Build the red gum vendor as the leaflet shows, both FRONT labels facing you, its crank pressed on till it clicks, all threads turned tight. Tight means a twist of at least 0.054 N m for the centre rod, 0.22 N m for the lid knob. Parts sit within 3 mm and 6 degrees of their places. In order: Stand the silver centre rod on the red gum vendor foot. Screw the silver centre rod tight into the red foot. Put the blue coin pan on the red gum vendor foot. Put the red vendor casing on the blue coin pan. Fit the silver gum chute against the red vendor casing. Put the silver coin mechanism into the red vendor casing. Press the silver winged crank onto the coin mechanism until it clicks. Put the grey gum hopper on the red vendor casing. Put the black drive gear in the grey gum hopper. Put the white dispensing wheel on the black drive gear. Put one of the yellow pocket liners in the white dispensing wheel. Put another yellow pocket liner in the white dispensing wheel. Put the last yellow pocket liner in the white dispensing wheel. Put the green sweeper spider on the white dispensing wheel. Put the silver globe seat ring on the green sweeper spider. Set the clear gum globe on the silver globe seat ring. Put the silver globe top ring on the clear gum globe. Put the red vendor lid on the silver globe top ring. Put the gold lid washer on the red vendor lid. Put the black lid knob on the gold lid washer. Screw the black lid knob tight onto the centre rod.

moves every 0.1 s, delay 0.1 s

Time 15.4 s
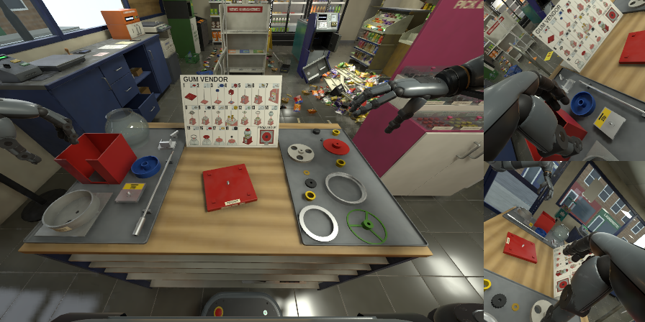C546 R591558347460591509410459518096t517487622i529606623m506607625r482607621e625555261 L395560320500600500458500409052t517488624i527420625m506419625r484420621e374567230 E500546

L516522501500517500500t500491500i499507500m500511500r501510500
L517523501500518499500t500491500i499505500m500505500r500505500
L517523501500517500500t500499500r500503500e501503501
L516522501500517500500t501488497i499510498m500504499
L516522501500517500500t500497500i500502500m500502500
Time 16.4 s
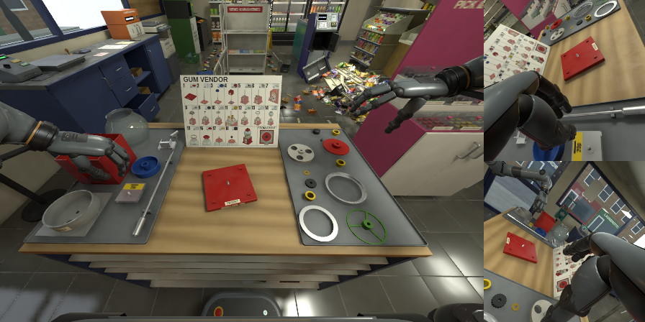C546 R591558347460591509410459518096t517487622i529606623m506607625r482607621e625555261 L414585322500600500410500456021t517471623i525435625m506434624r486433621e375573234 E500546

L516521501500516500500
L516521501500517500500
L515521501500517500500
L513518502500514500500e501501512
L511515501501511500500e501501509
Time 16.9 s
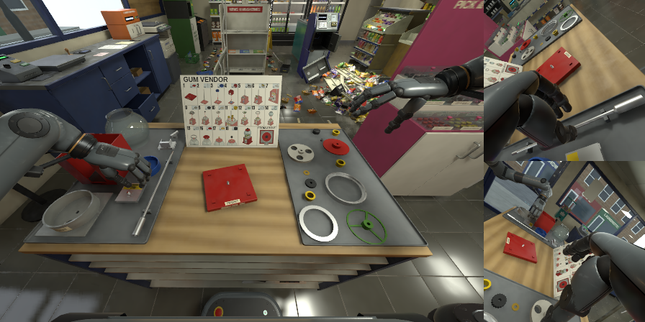C546 R591558347460591509410459518096t517487622i529606623m506607625r482607621e625555261 L422597322500600500401500488022t517472623i525434625m506434624r486433621e376574241 E500546

L508510500501508500500
L505506500500505499500
hold
L500501500
hold
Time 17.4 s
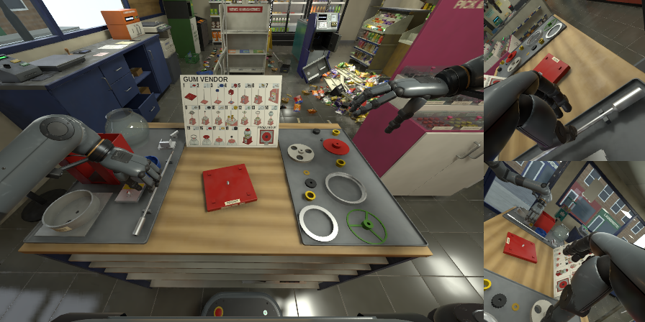C546 R591558347460591509410459518096t517487622i529606623m506607625r482607621e625555261 L426602323500600500400500501022t517472623i525434625m506434624r486433621e376575245 E500546

hold
L500506500
L500513500
L500521500
L500527499500501500500
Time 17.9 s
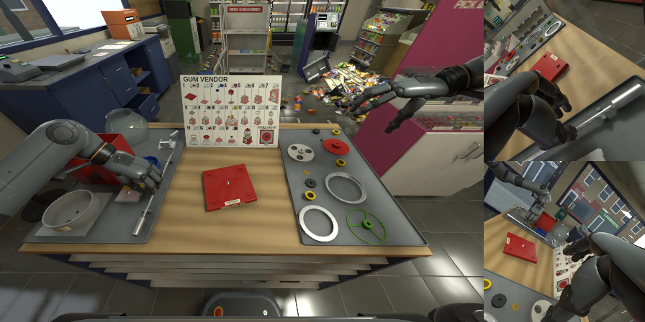C546 R591558347460591509410459518096t517487622i529606623m506607625r482607621e625555261 L426606323500600500400500501022t517472623i525434625m506434624r486433621e377576244 E500546

L500525499
L500520500
L500513500
L500506500
L500502500
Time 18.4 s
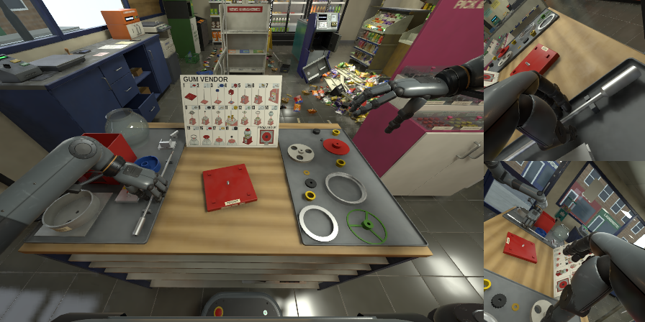C546 R591558347460591509410459518096t517487622i529606623m506607625r482607621e625555261 L426617323500600500400500502022t517472623i525434625m506434624r486433621e378579242 E500546

Lm500500501
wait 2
Lt500496500i500505500m500504500r500505500
Lm500505500
Lt500495500i500505500m500505500r500505500
Lt500495500i500505500m500505500r500506500
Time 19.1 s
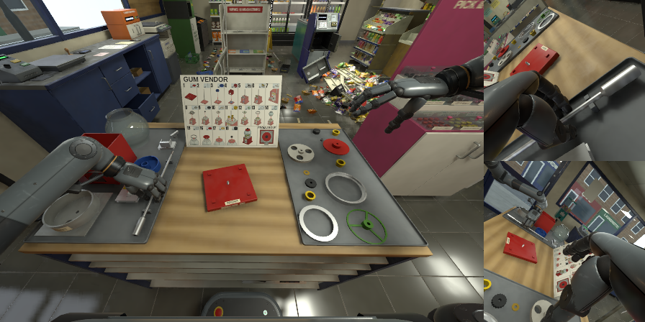C546 R591558347460591509410459518096t517487622i529606623m506607625r482607621e625555261 L426617323500600500400500502017t517471624i525438625m506439625r486437621e378580242 E500546

Lt500494500i500505500m500505500r500505500
Lt500494500i500505500m500505500r501506500
L501502500500500500500t500492499i499505500m500505500r501506500
L501502500t500491499i499505500m500505500r500501500
Lt500490499i500505500m500500499r500500499
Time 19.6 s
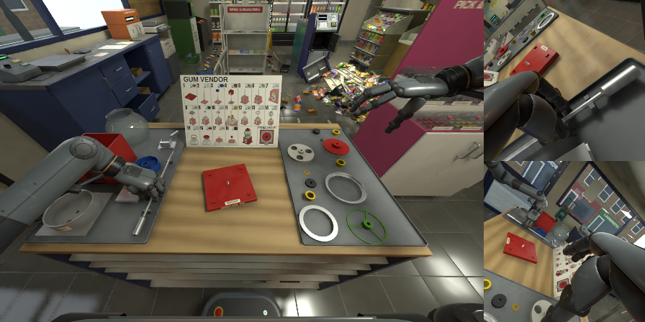C546 R591558347460591509410459518096t517487622i529606623m506607625r482607621e625555261 L426617323500600500400500502008t517469625i524444625m506445625r487444622e378579243 E500546

Lt500491499i500502499m500499499
Lt500493498i500504499m500503499r500502499
Lt501486495i499508497m500506498r500502499
Lt502480492i499512495m500508497r500503499
Lt503479492i499513495m500507497r500503499
hold
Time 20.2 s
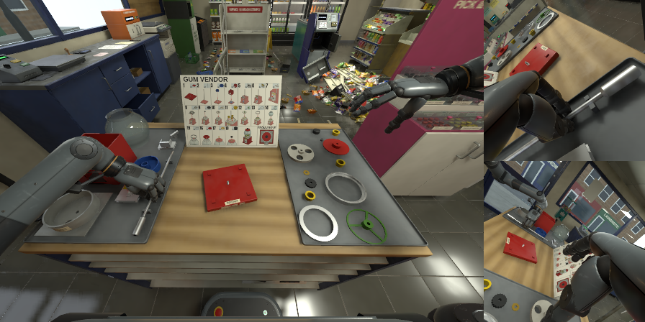C546 R591558347460591509410459518096t517487622i529606623m506607625r482607621e625555261 L426617323500600500400500502000t516462624i524447625m506447624r487444621e378579243 E500546

L500499500
L500497500
L500490500
L500480500
L500477500
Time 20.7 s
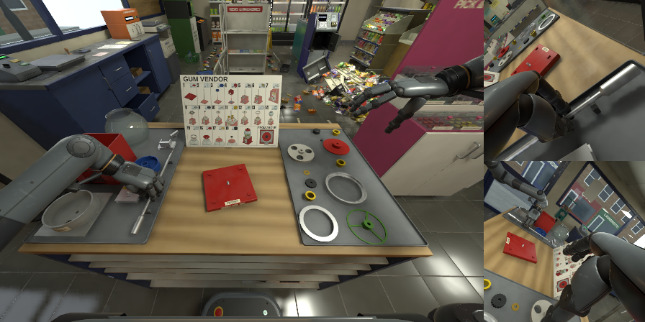C546 R591558347460591509410459518096t517487622i529606623m506607625r482607621e625555261 L426614322500600500400500502000t516461623i524448625m506448624r487445621e378579242 E500546

L501481499
L500487500
L500494500
hold
hold
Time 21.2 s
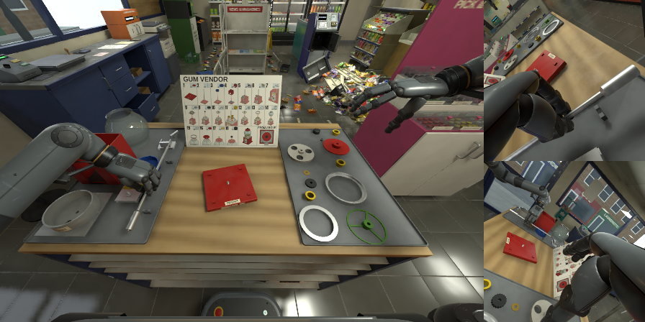C546 R591558347460591509410459518096t517487622i529606623m506607625r482607621e625555261 L426607322500600500400500502000t516461623i524448625m506448624r487445621e377577244 E500546

L500484500
L500469500
L500466500
L500469500e497487507
L500481500
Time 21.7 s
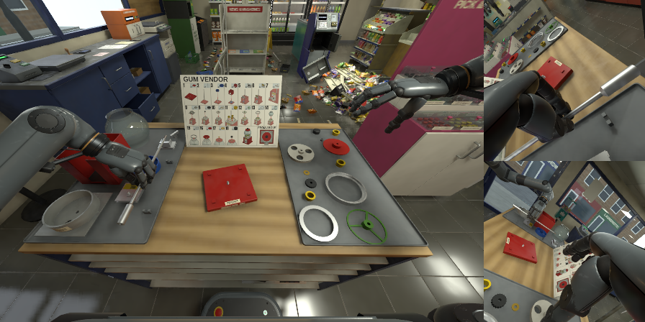C546 R591558347460591509410459518096t517487622i529606623m506607625r482607621e625555261 L426595322500600500400500502000t516461623i524448625m506448624r487445621e376574246 E500546

L500494500
hold
hold
hold
L500500501500499500500
L501502504501497500500
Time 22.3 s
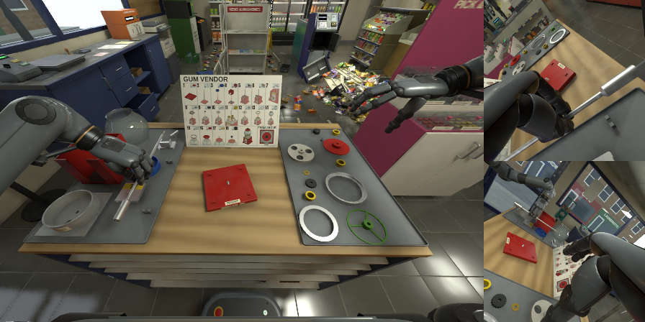C546 R591558347460591509410459518096t517487622i529606623m506607625r482607621e625555261 L426592323500600500400500502000t516461623i524448625m506448624r487445621e376571247 E500546

L502504509503494500500
L502506515505492500500
L502508520506489500500
L502508525508487501500e500500499
L502508529511485502500e499497498
